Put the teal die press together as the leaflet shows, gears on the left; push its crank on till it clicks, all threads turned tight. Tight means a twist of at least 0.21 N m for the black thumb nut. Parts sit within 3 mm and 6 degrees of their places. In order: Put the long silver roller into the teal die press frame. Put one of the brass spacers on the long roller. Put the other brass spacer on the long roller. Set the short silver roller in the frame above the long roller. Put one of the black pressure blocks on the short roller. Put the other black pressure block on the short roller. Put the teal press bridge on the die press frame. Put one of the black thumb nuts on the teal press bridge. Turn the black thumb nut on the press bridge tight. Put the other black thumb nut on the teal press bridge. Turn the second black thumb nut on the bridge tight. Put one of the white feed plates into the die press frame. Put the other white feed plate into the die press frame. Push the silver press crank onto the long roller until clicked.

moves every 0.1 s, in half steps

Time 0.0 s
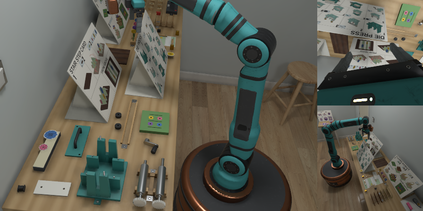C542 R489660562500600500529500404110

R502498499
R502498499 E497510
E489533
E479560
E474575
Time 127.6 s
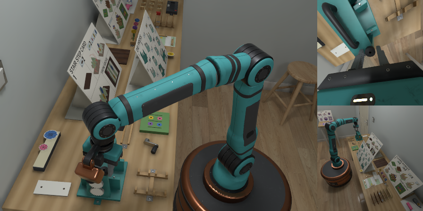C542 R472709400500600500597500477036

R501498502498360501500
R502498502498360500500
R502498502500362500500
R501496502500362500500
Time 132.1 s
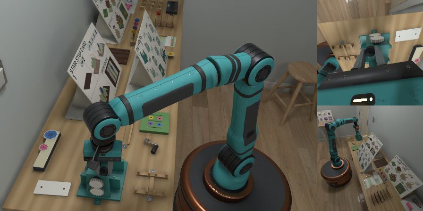C542 R472709400500600500400500507027

R502496502500640498500
R501496502499614498500
R501496502499570498500
R501496502499530498500
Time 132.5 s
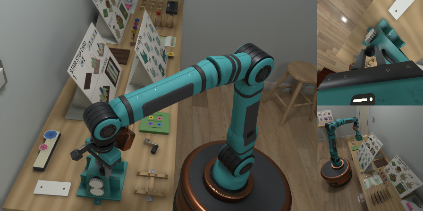C542 R472709400500600500427500568027

hold
hold
hold
R501496501499500499510
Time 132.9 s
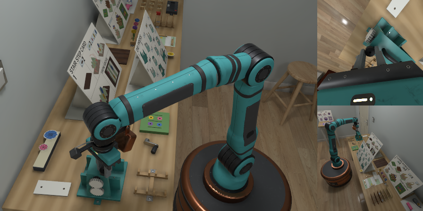C542 R472709400500600500430500571027

R501496501499500499509
hold
hold
R501498501500492500500
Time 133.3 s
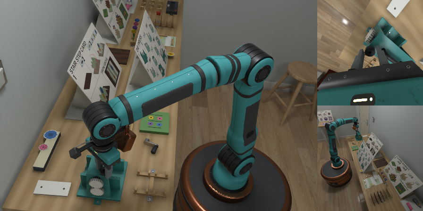C542 R472709400500600500430501571036

R501498501500454500500
R501498501500410500500
R501498502500378500500
R501498502498364501500
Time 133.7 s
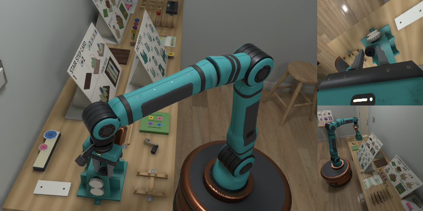C542 R472709400501600500404501528036

R501498502498362501500
R502498502498360502500
R502498502500360502500
R501496502500360502500
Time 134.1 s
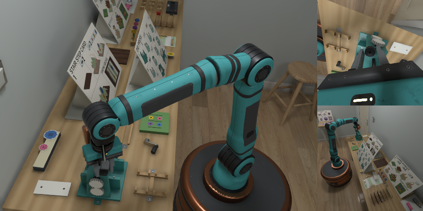C542 R472709400500600499410500457036

R502496501499362502500
R502498501499362502500
R501498502498362501500
R501498502500360500500
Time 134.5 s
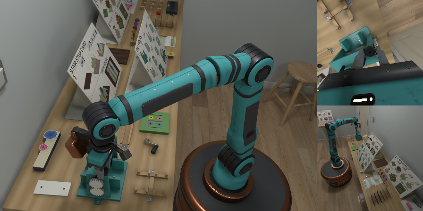C542 R472709400500600499469500405036

R501496502500360500500
R502498502500360500500
R502498502498362502500
R503498503497362501500
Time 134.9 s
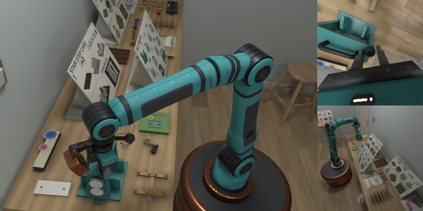C542 R472709400500600500558500418036

R501496503497362501500
R502496501500360500500
R501498502500360500500
R503498501500360500500
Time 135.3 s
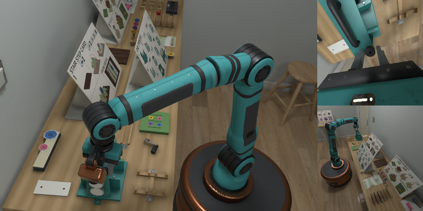C542 R472709400500600500599500487036

R502498501498360500500
R502496502498360500500
R500496502500362500500
R501498503500362500500
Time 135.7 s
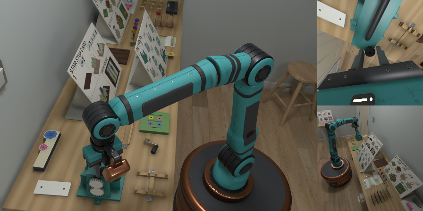C542 R472709400500600500577500564036

R502498501500362500500
R501498501499360501500
R501496502498360501500
R501498502500368500500
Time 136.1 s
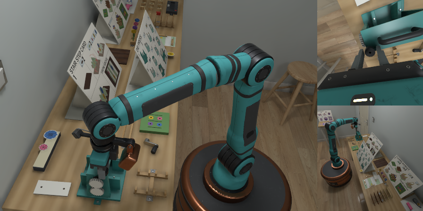C542 R472709400500600499506501600036

R502498502500406500500
hold
R502496502500484500500
hold
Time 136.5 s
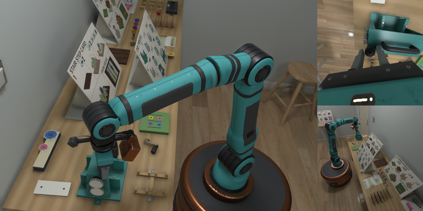C542 R472709400501600499475501597036

hold
R502498501500500500464
hold
hold
hold
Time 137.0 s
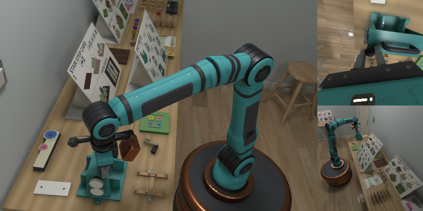C542 R472709400501600499474501597027

R501498502500508500500
R501498502500546500500
R501498502500590500500
R502498502500624500500
